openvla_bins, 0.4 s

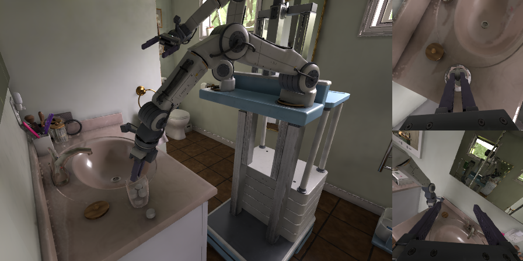R -161 -310 739, -41 62 -67, -89 -43 16, 80. L -204 154 645, -36 79 49, 34 -38 86, 12. Camera 1382, 0 -92 -40

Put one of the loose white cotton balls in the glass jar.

128 128 128 128 128 128 255 125 146 136 128 128 128 19
